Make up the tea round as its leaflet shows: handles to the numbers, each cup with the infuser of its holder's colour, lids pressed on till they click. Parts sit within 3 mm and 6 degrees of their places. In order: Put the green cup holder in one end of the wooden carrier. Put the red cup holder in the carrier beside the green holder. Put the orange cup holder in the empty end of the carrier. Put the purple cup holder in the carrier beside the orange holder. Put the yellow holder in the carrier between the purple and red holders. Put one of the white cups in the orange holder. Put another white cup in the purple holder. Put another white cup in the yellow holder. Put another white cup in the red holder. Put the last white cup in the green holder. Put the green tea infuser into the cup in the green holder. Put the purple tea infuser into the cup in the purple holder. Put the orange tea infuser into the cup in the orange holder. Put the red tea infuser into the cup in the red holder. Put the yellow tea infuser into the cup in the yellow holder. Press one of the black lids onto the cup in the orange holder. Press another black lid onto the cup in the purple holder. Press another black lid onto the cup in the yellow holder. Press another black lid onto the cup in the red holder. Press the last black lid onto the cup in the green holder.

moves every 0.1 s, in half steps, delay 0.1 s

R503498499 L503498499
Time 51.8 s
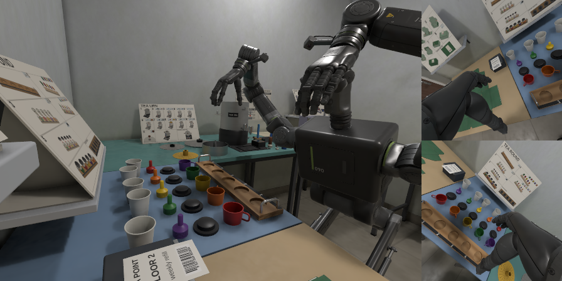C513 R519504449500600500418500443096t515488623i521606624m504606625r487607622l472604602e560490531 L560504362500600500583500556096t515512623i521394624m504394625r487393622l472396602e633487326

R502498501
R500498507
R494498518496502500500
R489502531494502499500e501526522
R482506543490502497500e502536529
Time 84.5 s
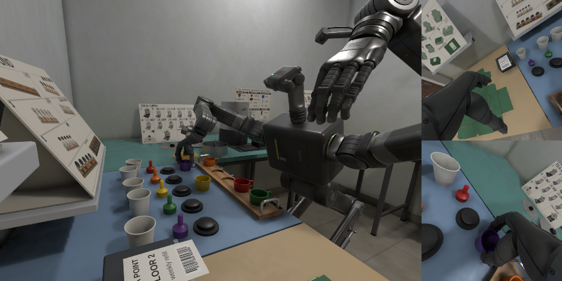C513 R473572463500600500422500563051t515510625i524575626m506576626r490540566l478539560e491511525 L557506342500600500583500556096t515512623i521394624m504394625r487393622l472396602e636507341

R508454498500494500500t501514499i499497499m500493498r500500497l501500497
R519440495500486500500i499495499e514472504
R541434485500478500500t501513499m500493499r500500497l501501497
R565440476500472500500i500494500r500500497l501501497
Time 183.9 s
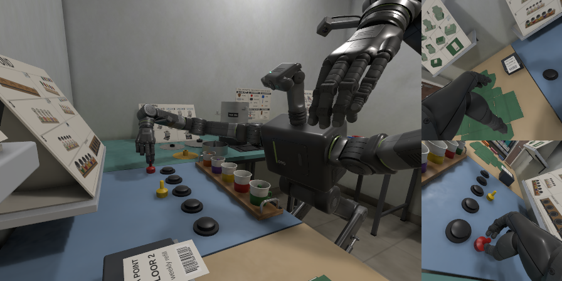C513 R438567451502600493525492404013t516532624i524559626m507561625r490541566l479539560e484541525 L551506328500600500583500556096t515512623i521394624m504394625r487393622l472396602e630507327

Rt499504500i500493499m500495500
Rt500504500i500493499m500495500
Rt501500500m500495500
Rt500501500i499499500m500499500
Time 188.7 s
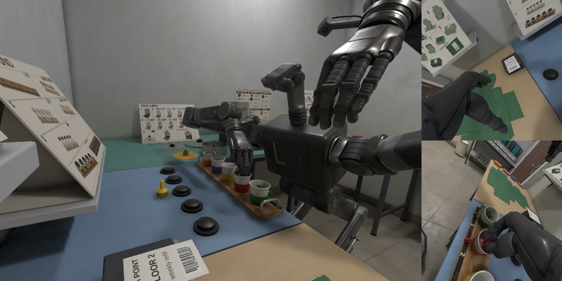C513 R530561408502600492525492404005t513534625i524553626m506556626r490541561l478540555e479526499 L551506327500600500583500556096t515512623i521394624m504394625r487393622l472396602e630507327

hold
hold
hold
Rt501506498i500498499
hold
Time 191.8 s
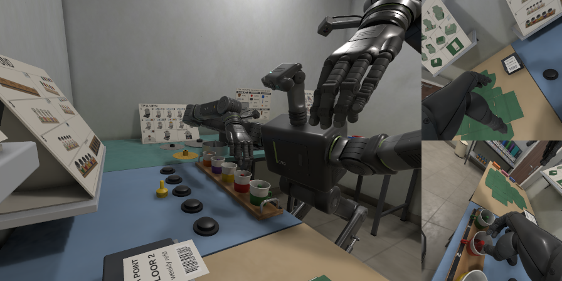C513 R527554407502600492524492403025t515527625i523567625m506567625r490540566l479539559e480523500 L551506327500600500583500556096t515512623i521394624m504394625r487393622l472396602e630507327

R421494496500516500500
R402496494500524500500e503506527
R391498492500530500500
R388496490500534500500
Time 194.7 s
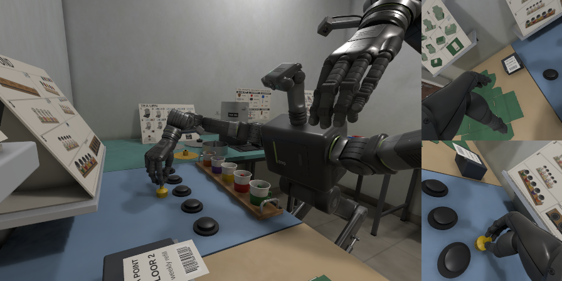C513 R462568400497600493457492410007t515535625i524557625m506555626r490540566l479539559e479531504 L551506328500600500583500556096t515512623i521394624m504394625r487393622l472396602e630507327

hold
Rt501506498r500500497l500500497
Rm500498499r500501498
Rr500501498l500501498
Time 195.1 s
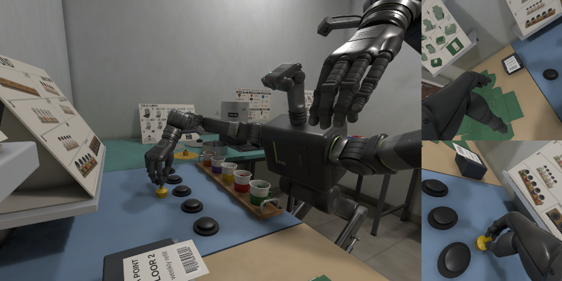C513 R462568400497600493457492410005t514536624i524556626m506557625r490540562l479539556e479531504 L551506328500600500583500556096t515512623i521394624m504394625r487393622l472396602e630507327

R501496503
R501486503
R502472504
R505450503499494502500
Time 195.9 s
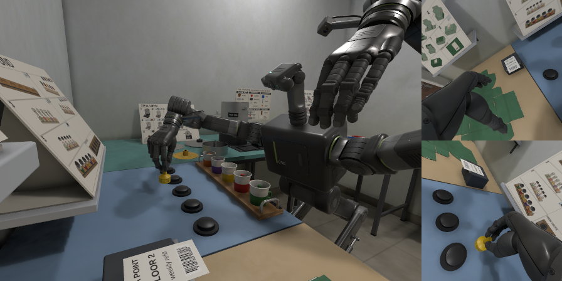C513 R467551403497600492471492405005t514536624i524556626m506556625r490541561l478540555e480526505 L551506327500600500583500556096t515512623i521394624m504394625r487393622l472396602e630507327

R581450540500464500500t502506499r500500499e508488530
R590474544501462498500e508498535
R594486546501462498500e508504535
R596496547501464498500e507508532
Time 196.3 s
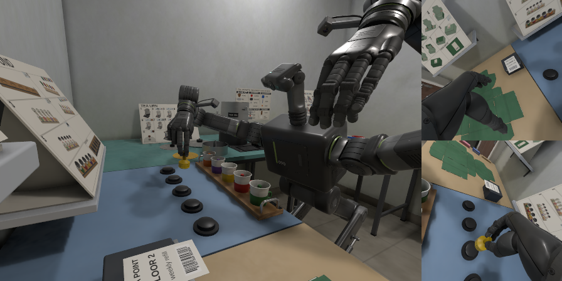C513 R485545411499600492496492400005t515536625i524556626m506556625r490541561l478540555e481525512 L551506328500600500583500556096t515512623i521394624m504394625r487393622l472396602e630507327

R597498545500464500500e506510529
R597500545501462498500e505510526
R597500545501462498500e506506522
R592498545501464498500e504508521
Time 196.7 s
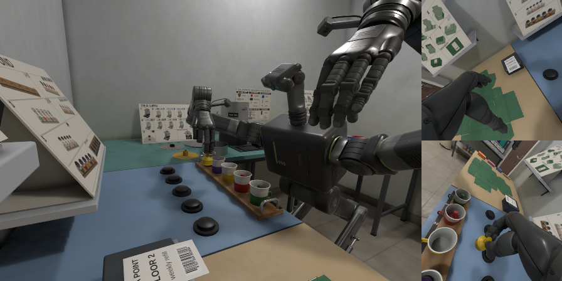C513 R504544420500600492521492403005t515536625i524556626m506556625r490541560l478540555e483526518 L551505328500600500583500556096t515512623i521394624m504394625r487393622l472396602e630507327

R589500543501466498500e503508515
R572498535501472498500e503502511
R554500527501480498500
R530500515
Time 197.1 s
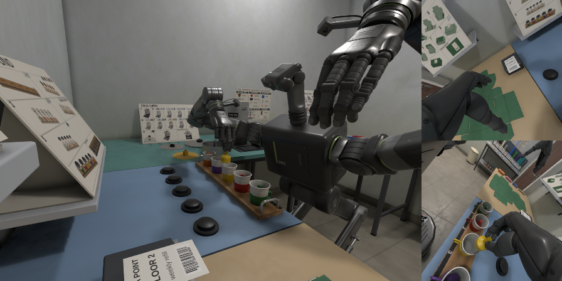C513 R518544427502600493540492409005t515536625i524556626m506556625r490541560l478540555e484527521 L551505328500600500583500556096t515512623i521394624m504394625r487393622l472396602e630507327

R513500505
hold
hold
hold
R499508502
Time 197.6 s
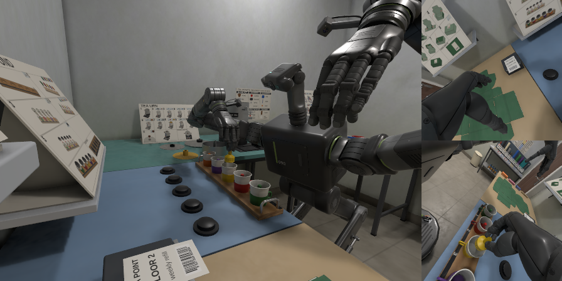C513 R520545428503600493541492409005t515536625i524556626m506556625r490541560l478540555e484527521 L551506328500600500583500556096t515512623i521394624m504394625r487393622l472396602e630507327

R499522502499498497500
R499544502
R502562501
R502564501
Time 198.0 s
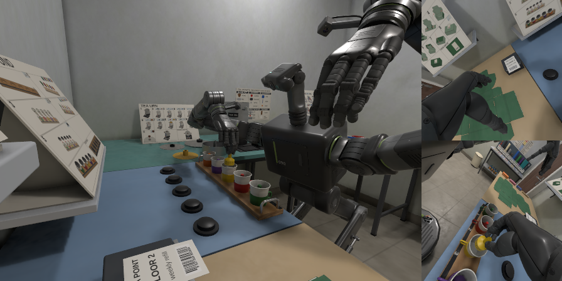C513 R520553428504600493542492409005t515536625i524556626m506556625r490541560l478540555e484531523 L551506328500600500583500556096t515512623i521394624m504394625r487393622l472396602e630507327

R501554503
R501534503
R501518503
R502506501
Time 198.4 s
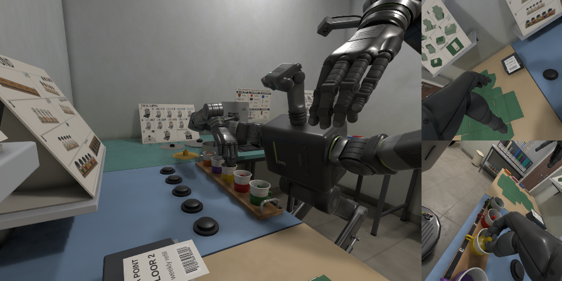C513 R520561428504600493542492409005t515536625i524556626m506556625r490541560l478540555e484535524 L551506328500600500583500556096t515512623i521394624m504394625r487393622l472396602e630507327

hold
hold
hold
hold
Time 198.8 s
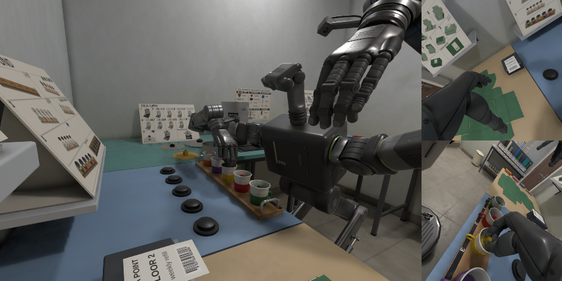C513 R520562428504600493542492409005t515536625i524556626m506556625r490541560l478540555e484535524 L551506328500600500583500556096t515512623i521394624m504394625r487393622l472396602e630507327

R502496501t501503499i499498499
Rt500499500i500499500m500499500
R500496500i500501500m500501500
Rt500499500i500502500m500502500
Rt500498500i500503500m500503500
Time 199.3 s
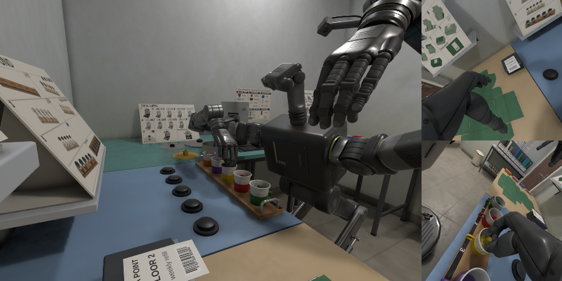C513 R520561428504600493542492409007t515535625i524557626m506557625r490541560l478540555e484535524 L551506328500600500583500556096t515512623i521394624m504394625r487393622l472396602e630507327

R502496501t500497500i500503500m500504500
R502488501i500503500r500500501
R501480503r500500502l500500502e501488498
R501470503t501500499l501499503e501482498
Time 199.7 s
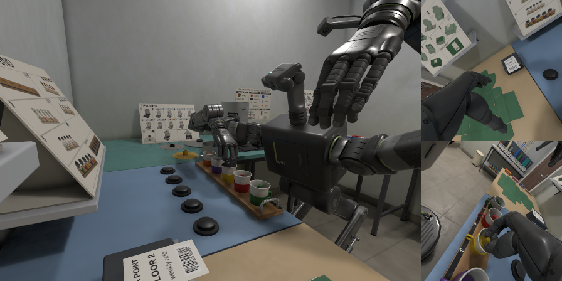C513 R519559428504600493542492409014t514532625i524561626m506561625r490541561l478540556e484534524 L551506328500600500583500556096t515512623i521394624m504394625r487393622l472396602e630507327

R503466502i499500499r500500502
R502474501t500501500r500500502l501499502
R502488501i500499500r500500502l500500502
Rr500500502
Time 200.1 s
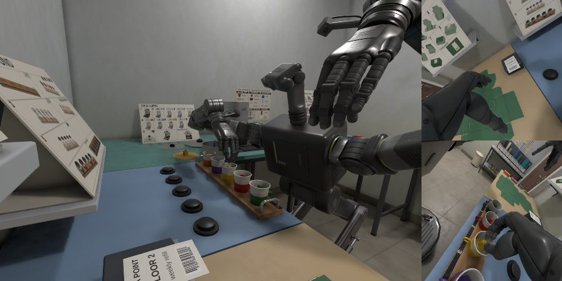C513 R520555428504600493542492409014t515532624i523561625m506561625r490541564l479539558e484532523 L551506328500600500583500556096t515512623i521394624m504394625r487393622l472396602e630507327

hold
Rr500499501
R498494503t500495500i500505500m500505500
R490490506t500490500i500511500m500510500
R474488513502500501500t500485500i500516500m500515500
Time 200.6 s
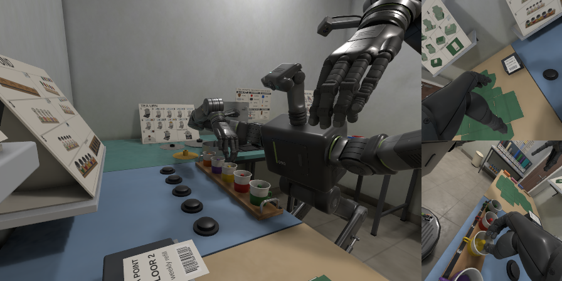C513 R518554428504600493542492409026t515527625i524567626m507568625r490540566l479539560e484531524 L551506328500600500583500556096t515512623i521394624m504394625r487393622l472396602e630507327

R453490521503500502500t500482500i500518500m500517500
R431492531505500503500t500483500i500516500m500516500
R413496537507500504500
R404498541t500494499
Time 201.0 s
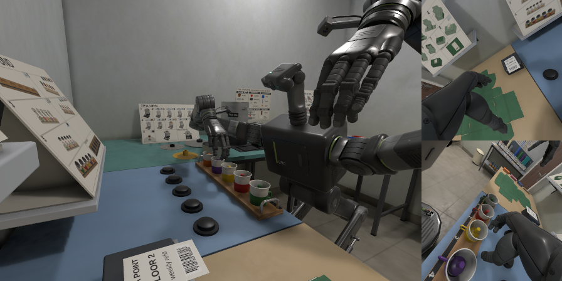C513 R506553434502600496542495409060t515509625i524585626m507585625r490540566l479539560e486533528 L551506328500600500583500556096t515512623i521394624m504394625r487393622l472396602e630507327

R401498542504500505500e513506526
R400498544
R402498545
R402498545
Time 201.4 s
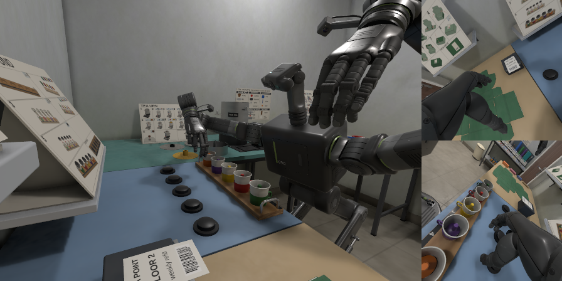C513 R485553442501600497542497409064t515507624i524586626m507586625r490540566l479539560e488535533 L551506328500600500583500556096t515512623i521394624m504394625r487393622l472396602e630507327

R400498544
R401504542
R407518540
R417536535502500501500e495506493
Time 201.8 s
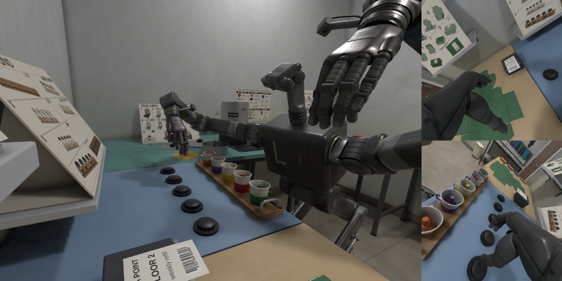C513 R463556452501600497542497409064t515507624i524586626m507586625r490540566l479539560e488537533 L551506328500600500583500556096t515512623i521394624m504394625r487393622l472396602e630507327

R435560527e498510499
R459568518
R480564511
R495540504
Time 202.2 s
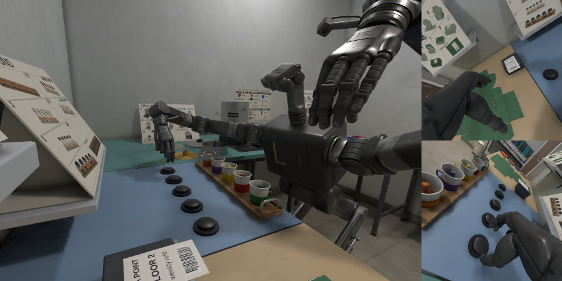C513 R455567455501600498542498409064t515507624i524586626m507586625r490540566l479539560e488540534 L550506328500600500583500556096t515512623i521394624m504394625r487393622l472396602e630508327

R502518501
hold
hold
hold
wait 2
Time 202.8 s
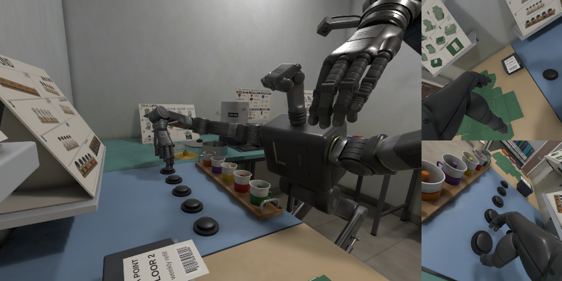C513 R455570455501600498542498409064t515507624i524586626m507586625r490540566l479539560e488541534 L551506328500600500583500556096t515512623i521394624m504394625r487393622l472396602e630508327

R504496498
hold
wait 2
R502514501t500505500i500498500m500497500
R500528500t500507500i500496500m500495500
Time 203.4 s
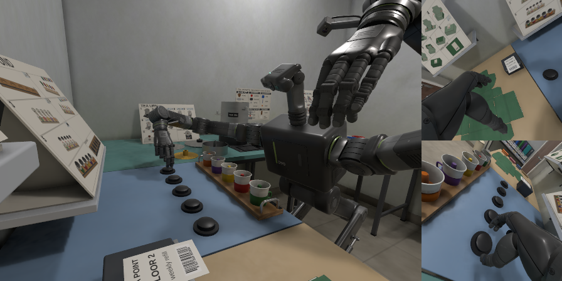C513 R455571454501600498542498409063t515508624i524586626m507586625r490540566l479539560e488541534 L551506328500600500583500556096t515512623i521394624m504394625r487393622l472396602e630507327

R502534501
R502524501t500505500i500496500m500495500
R502512501t500504500i500495500m500495500
Rt500504500i500495500m500495500
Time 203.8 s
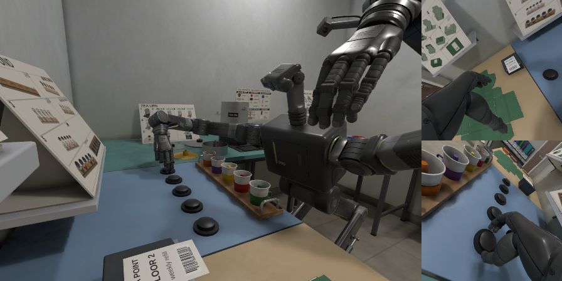C513 R455576454501600498542498409051t515514624i524581626m507580625r490540566l479539560e489543535 L551506328500600500583500556096t515512623i521394624m504394625r487393622l472396602e630508327

Rt500503500i500495500m500495500
Rt500503500i500494500m500495500
Rt500503500i500494500m500495500
Rt500499500i500494500m500501500
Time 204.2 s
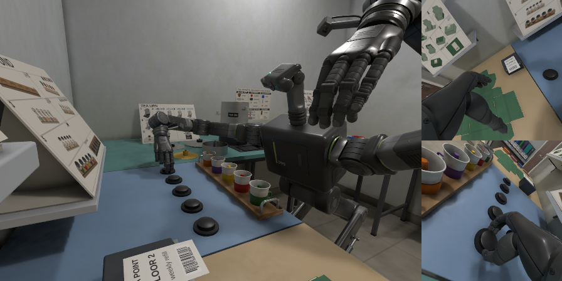C513 R455576454501600498542498409044t515517624i524575626m507575626r490540566l479539560e489543535 L551506328500600500583500556096t515512623i521394624m504394625r487393622l472396602e630508327

Rt500503500i499498500m500499500
Rt501508499i499497499m500497499r500500499l500500499
Rt501513498i499496498m500494498r500500497l501500497
Rt501513498i499494498
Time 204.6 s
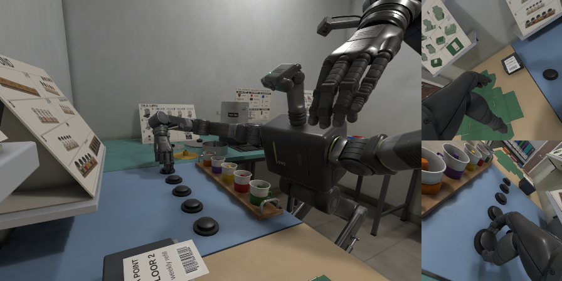C513 R455576454501600498542498409043t515516624i524574626m507574625r490540565l479539559e489543535 L551506328500600500583500556096t515512623i521394624m504394625r487393622l472396602e630508327

Rt501513498m500494499r500500497
Rr500500497l501500497
hold
Rr500500497
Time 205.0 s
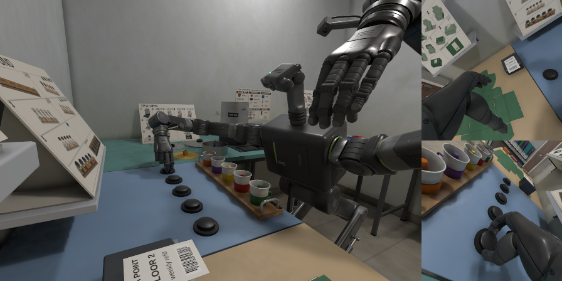C513 R455576454501600498542498409042t515517624i524574625m507574625r491540561l479539556e489543535 L551506328500600500583500556096t515512623i521394624m504394625r487393622l472396602e630508327

Rr500500497l500500498
R502500501
hold
Rr499501499l500501498
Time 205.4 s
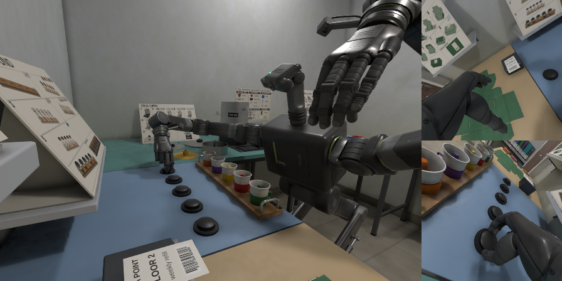C513 R455576454500600498542498409042t515517624i524574625m507574625r490540558l479540552e489543535 L551506328500600500583500556096t515512623i521394624m504394625r487393622l472396602e630508327

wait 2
R502486501r500501499l500501499
R503470502498498499500
R508444502498496499500
R516426505500492500500r500502499l500501500
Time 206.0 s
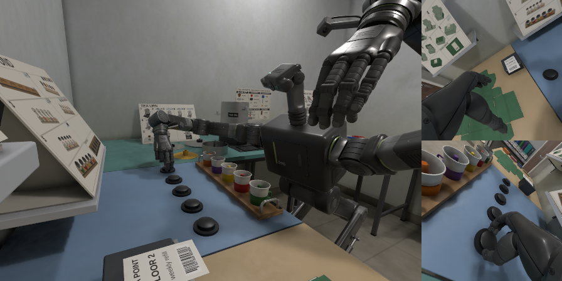C513 R455573455501600498543497410041t515517624i524574625m507573625r490541557l478541551e489542534 L550506328500600500583500556096t515512623i521394624m504394625r487393622l472396602e630508327

R536412510500488500500e497472494
R558410515501482498500e506472506
R583428525501480498500
R600450531500478500500
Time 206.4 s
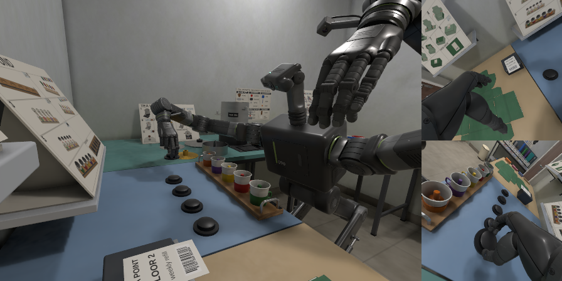C513 R464556457501600498551497414041t515517624i523574625m507573625r490543556l478542551e490537536 L551505328500600500583500556096t515512623i521394624m504394625r487393622l472396602e630507327

R609476536500480500500
R613490536501480498500
R612500535501480498500
R603504530499480497500
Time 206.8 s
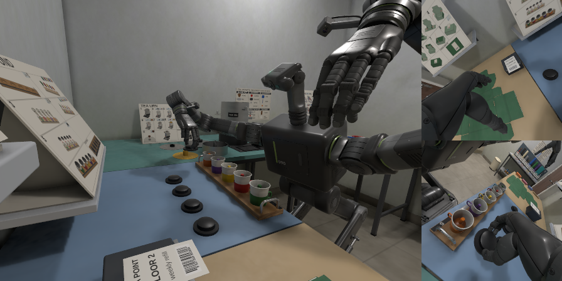C513 R485552464501600498563498422041t515517624i524574625m507573625r490543556l478542551e496537545 L551506328500600500583500556096t515512623i521394624m504394625r487393622l472396602e630507327

R584512523499484497500
R560516516499488497500
R533512510
hold
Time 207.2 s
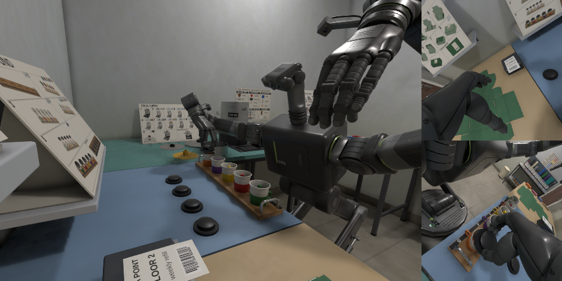C513 R500554469502600498570497429041t515517624i524574625m507573625r490543556l478542551e501538551 L551506328500600500583500556096t515512623i521394624m504394625r487393622l472396602e630507327

hold
hold
hold
R501502498t499512498i500494500
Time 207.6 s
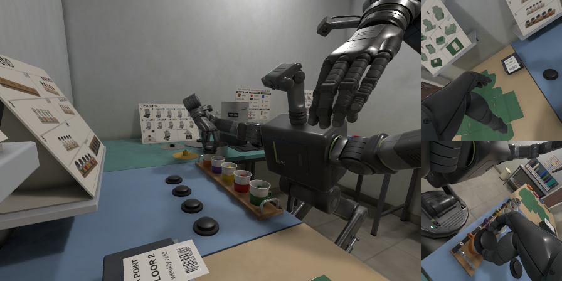C513 R501555469502600498570497429041t515517624i524574625m507573625r490543556l478542551e501538551 L551506328500600500583500556096t515512623i521394624m504394625r487393622l472396602e630507327

R500504496499500502500
R500508496
R501510498
R503514499
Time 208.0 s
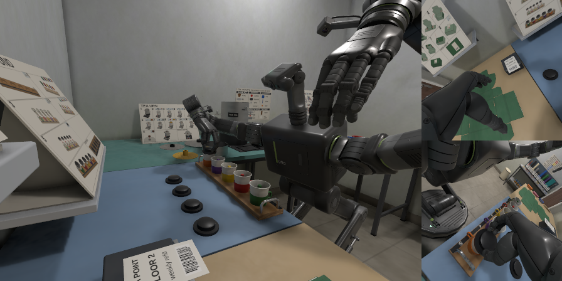C513 R501556468502600498571497429041t513518624i524573626m507574626r490543556l478542551e502539551 L551506328500600500583500556096t515512623i521394624m504394625r487393622l472396602e630507327

R502516501
R502518501t502512498m499494498
R502520501
R502520501
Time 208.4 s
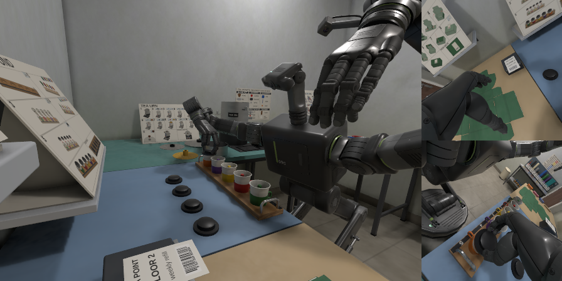C513 R501558468501600497570497429041t513517624i524573626m506573625r490543556l478542551e502539551 L551505328500600500583500556096t515512623i521394624m504394625r487393622l472396602e630507327

hold
R499510502
R501502503
R501500503
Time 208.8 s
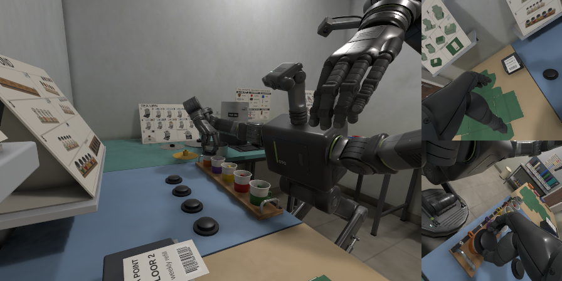C513 R501558468502600498571498429041t514517624i524573626m506573625r490543556l478542551e502539551 L551506327500600500583500556096t515512623i521394624m504394625r487393622l472396602e630507327

hold
hold
Rt501512499i499494499
hold
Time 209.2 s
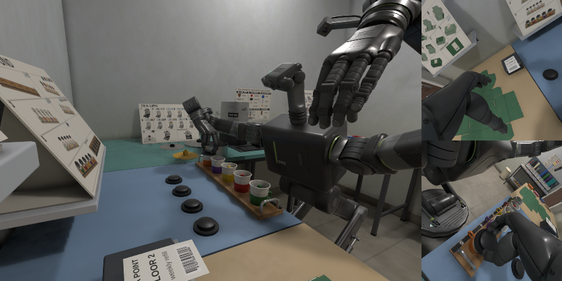C513 R501558468502600498570497429041t514517624i524573626m506573625r490543556l478542551e502539551 L551505328500600500583500556096t515512623i521394624m504394625r487393622l472396602e630507327

Rt501506499i500497499m500497499
R502498501t500500499i501500500m501500500
Rt500499500i500501500m500501500
Rt500499500i500502500m500502500
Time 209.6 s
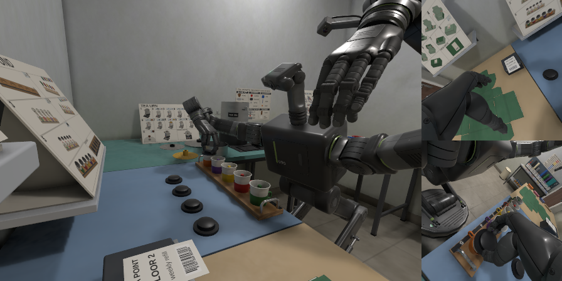C513 R501558468502600498571497429044t514515624i524574626m506574625r490543556l478542551e502539551 L551506328500600500583500556096t515512623i521394624m504394625r487393622l472396602e630507327

Rt500498500i500503500m499503500
Rt500498500i500503500m500503500
R499496497t500492500i500510500m500509500r500500503l501498502
R493490491t501492501i499510500m500510500r500499504l501498503
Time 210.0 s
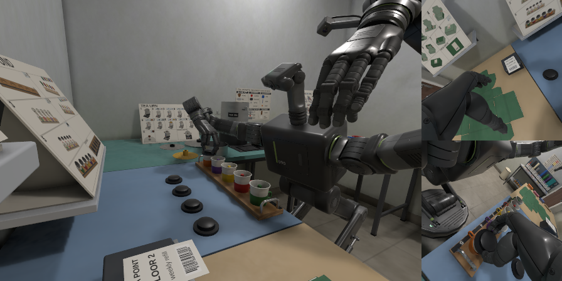C513 R501558468502600498570497429051t514513624i524578626m506578625r490543557l478541551e502539551 L551505328500600500583500556096t515512623i521394624m504394625r487393622l472396602e630507327

R481488477502504501500t501495501m500508500r500498507l501498506
R465490461502510501500l500499505e468490467
R449494445500520500500r499500503l500499503
R436496430499530502500r500500502l500500502
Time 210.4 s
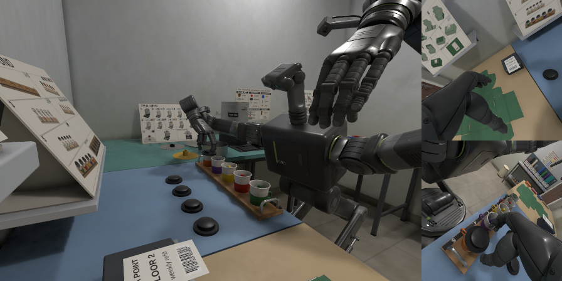C513 R494556461502600498565498424064t515507625i523586626m506586625r490541563l479539557e496537545 L551506328500600500583500556096t515512623i521394624m504394625r487393622l472396602e630507327

R430498422499538502500r500500502l500500502
R428498421499540502500
R427502423500542500500
R427508423500544500500r500499501e468492444
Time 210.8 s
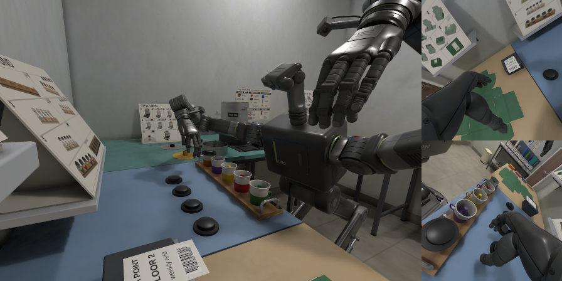C513 R479556445501600498543498410064t515507625i523586626m506586625r490541565l478539559e488537534 L551506328500600500583500556096t515512623i521394624m504394625r487393622l472396602e630507327

R433524428499544502500e477492456
R443544439498540503500e482506467
R462556457499534502500e491514483
R480558479499528502500
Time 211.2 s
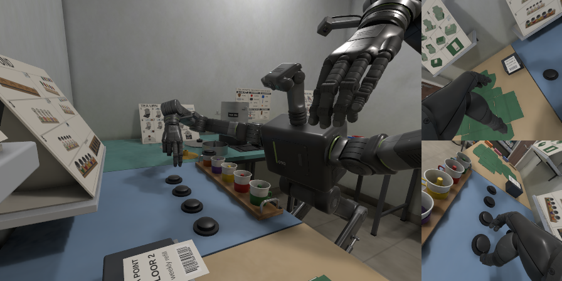C513 R468564432501600498517498401064t515507625i523586626m506586625r490540566l478539559e485537527 L551506328500600500583500556096t515512623i521394624m504394625r487393622l472396602e630507327

R493542491499518502500
R500520500499508502500
hold
hold
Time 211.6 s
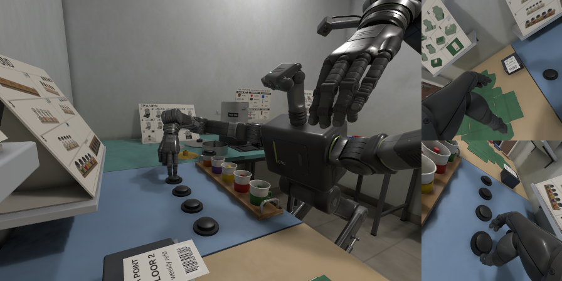C513 R466570431500600498509498400064t515507625i523586626m506586625r490540566l478539559e485539528 L551506328500600500583500556096t515512623i521394624m504394625r487393622l472396602e630507327

hold
R502514501500502500500t500503500i500496500m500495500
R502530501
R501534503m500495500
R501524503t500503500i500495500m500495500
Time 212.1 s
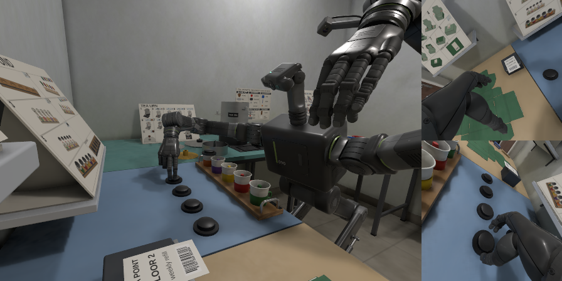C513 R466575431500600498508498400057t515510625i523582626m506581625r490540566l478539559e485541528 L551506328500600500583500556096t515512623i521394624m504394625r487393622l472396602e630507327

R502510501t500503500m500495500
Ri500495500m500495500
Rt500504500i500495500m500495500
Ri500495500m500495500
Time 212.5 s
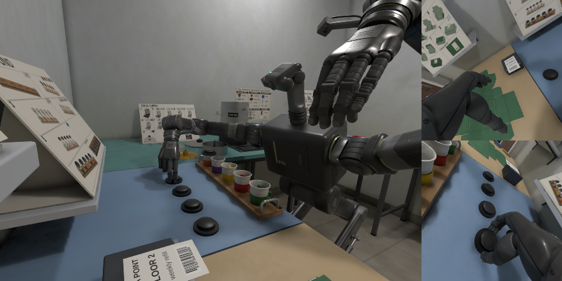C513 R466576431500600498508498400048t515513625i523577626m506576625r490540566l478539559e486541529 L551506328500600500583500556096t515512623i521394624m504394625r487393622l472396602e630507327

Rt500504500i500495500m500495500
Rt500505500i500494500m500495500
Rt500500499i500494500m501500500
Rt500502499i500499499m500499499
R502486501t500508499i500498499m500497499r500500499l501500499
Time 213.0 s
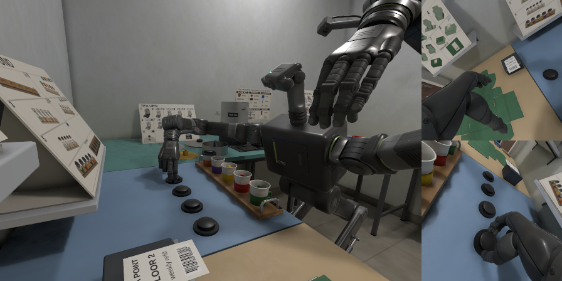C513 R466576431500600498508498400043t515514625i524572626m506572626r490540566l478539559e486541529 L551506328500600500583500556096t515512623i521394624m504394625r487393622l472396602e630507327

R502470501t501513499i500496499m500495499r500500497l501500497
R506444501500496500500t501514499i500494499m500494499
R515426506500492500500i499493499m500493498r500500497
R534412513500486500500t501513498i499493499m500493498r500500497l501500498e499472497
